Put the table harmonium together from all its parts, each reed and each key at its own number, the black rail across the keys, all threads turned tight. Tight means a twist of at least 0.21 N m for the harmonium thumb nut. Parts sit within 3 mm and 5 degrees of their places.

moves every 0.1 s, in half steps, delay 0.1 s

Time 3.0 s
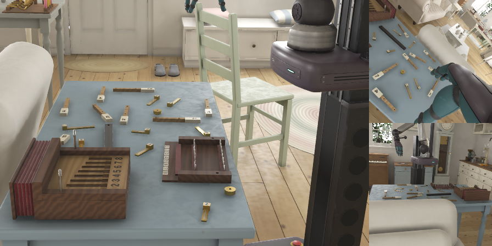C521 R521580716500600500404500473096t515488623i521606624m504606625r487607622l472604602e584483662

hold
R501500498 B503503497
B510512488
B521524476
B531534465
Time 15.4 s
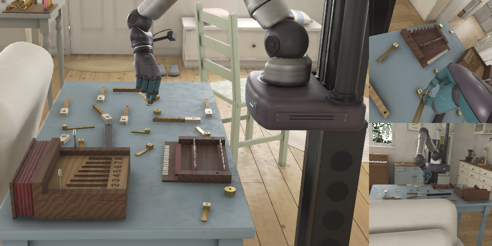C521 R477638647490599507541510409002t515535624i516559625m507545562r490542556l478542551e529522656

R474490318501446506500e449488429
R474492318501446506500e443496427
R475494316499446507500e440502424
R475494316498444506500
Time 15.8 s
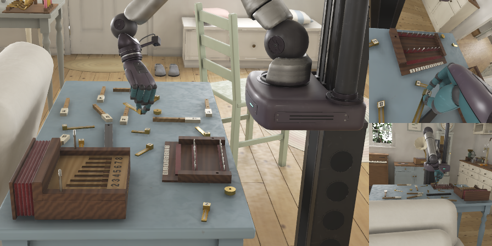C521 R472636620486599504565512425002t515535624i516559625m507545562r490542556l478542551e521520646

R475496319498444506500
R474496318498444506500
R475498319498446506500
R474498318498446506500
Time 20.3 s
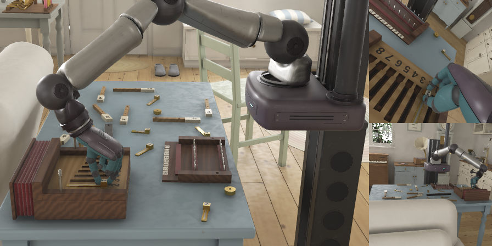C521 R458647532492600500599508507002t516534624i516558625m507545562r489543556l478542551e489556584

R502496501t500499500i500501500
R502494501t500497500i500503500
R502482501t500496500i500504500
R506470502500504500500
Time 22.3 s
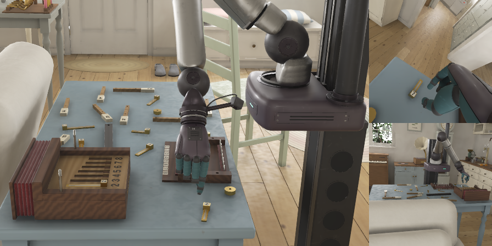C521 R514649530500600498497498400010t515529624i515565626m506543574r490540566l479539560e500529614

R519530502499518502500
R509516502
hold
hold
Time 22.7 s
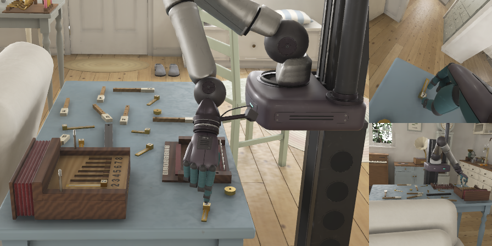C521 R517654531499600497485497401010t515529624i515565626m506544574r490540566l479539560e493541617

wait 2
R499508502
R497516500
R497524500498500499500
R499528502
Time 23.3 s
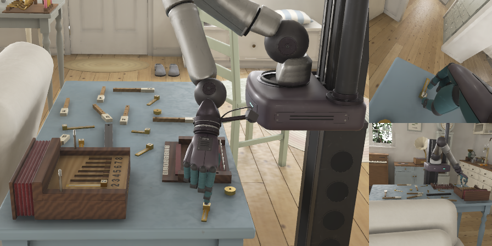C521 R517655531499600497485497401010t515529624i515565626m506544574r490540566l479539560e492542617

R500524503
R500520503t500505500i501496500
R502512501t500505499i501494499m500500499r500500499l500500499
Rt499504500i500496500m501500500r500500499l500499500
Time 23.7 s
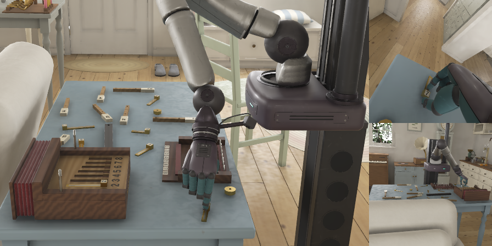C521 R517659530500600496485496401009t515529625i515564626m506544574r490540566l479539560e490547618

R502502501t500504499i500495499
Rt500508498i501492498m500500498r500500498l500500498
Rt501512496i502488496m500500497r500500497l501500497
Rm500500497r500500497
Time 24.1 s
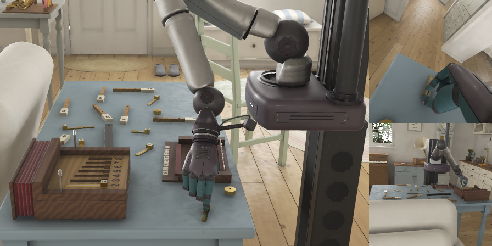C521 R516660530500600496485496401002t515534624i516559625m507544573r490540565l479539558e489548618

R502498501t501512497i502488496m500500497r500500497l501501497
R502492501m500500497r500500497l501500497
R500476503m500500497l500500498
R496454505500504500500m500500497r500500497l500500498
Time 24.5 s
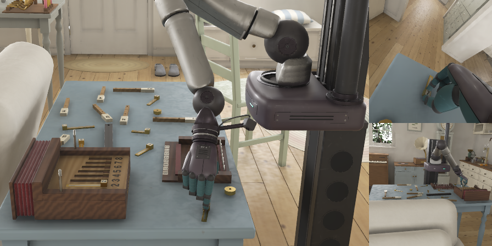C521 R516660530500600496485496401002t515534624i516558625m507544569r490540561l479539555e489548618

R473426517497518500500e545422533
R447408532494536498500t501511496m500500497r500501497l500501498e562410560
R413410551492558497500e567424586
R389424565489574494500m500500497
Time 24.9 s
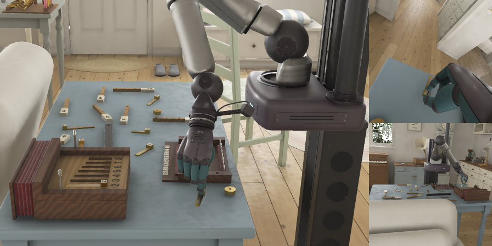C521 R512649533500600495475495403002t515535624i516559625m507544566r490540558l479540553e495539621

R372446574488584496500r500501499l500501499
R364462578487590497500
R360474580486592499500m500501499r499501499l500501499e523518580
R360482580484594500500e512530568
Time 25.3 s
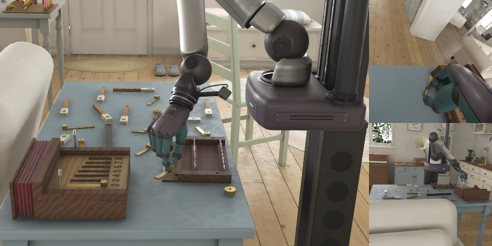C521 R493641543499599489437491423002t515535624i516559625m507544564r490541557l478541551e503532635

R360490580486594502500e502538555
R362496580486594504500r500502499
R369506575488588506500
R382516567489580507500
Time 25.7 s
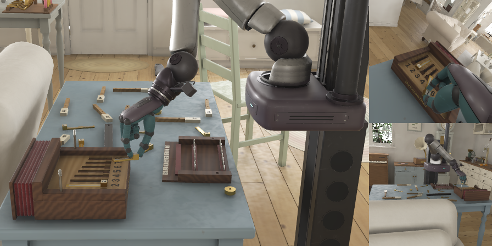C521 R471639555492598483408486463002t515535624i516558625m507545563r490543556l478541551e504537645

R415528550493560505500
R448532530495538503500e470550499
R476528514
hold
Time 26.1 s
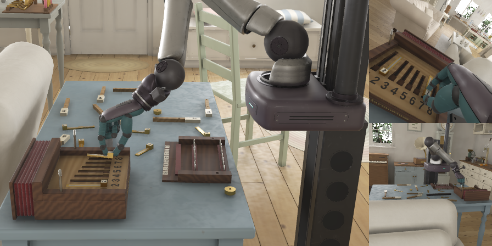C521 R458642562485597483402483492002t515535624i516558625m507545563r490543555l478541551e501544646

hold
hold
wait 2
R502498501
hold
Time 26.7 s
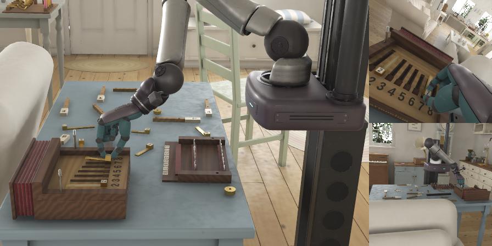C521 R456645563484597483402483495002t515535624i516558625m507545563r490543555l478541551e499547646

R502500501500502503500
R503502502501504506500
R503506502
R503506502
R502506501
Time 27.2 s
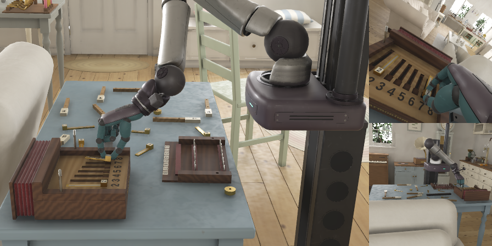C521 R456645563481597484402481497002t515535624i516558625m507545563r490543555l478541551e498548646

R502506501
R503504502
R505502504
R506502505
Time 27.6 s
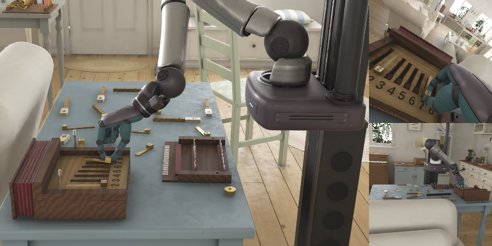C521 R456646563481597484402480497002t515535624i516558625m507545563r490543555l478541551e498549645

R506500505506502499500
R504502501517504498500
R504502495528504497500
R501504493532504489500e484474436
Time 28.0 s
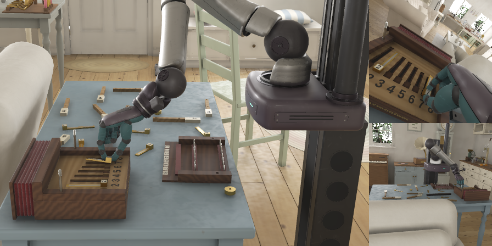C521 R457646563481597488402481497002t516535624i516559625m507545563r490543555l478541551e498548644

R498504493525502482500
R495504496515502478500
R494502498505500481500
R497500498500500487500
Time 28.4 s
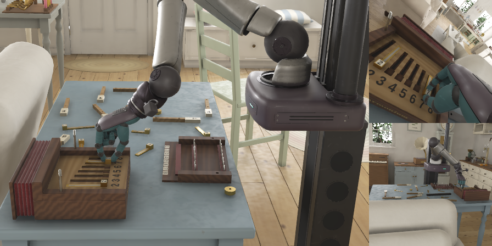C521 R456647563489599500401489496002t515535624i516559625m507545563r490543555l478541551e496544636

R498500499499500492500
hold
hold
hold
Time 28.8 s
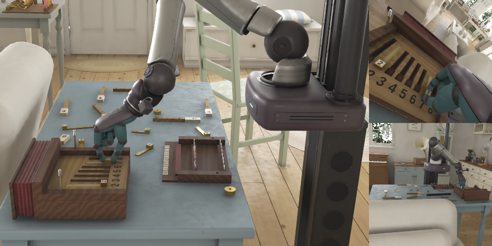C521 R456647562494600500400494496002t515535624i516559625m507545563r490543555l478541551e496543636

hold
Rt501507498i501490497
R502498501t500503499i500497499
R502496501t500499500i500501500
R502492501t500497500i500503500
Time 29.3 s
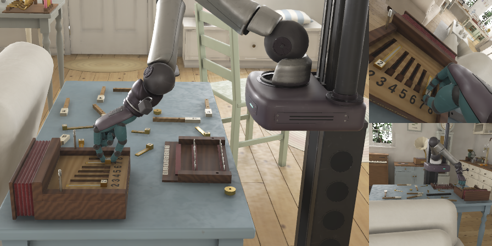C521 R456647562494600500400494496002t515535624i516559626m507545563r490543555l478541551e496543636

R502480501t500496500i500504500
R504466508
R510452539500502500500m500499503r500498502l500499501
R519444576500504500500m500498504r500499504l500499503e565442557
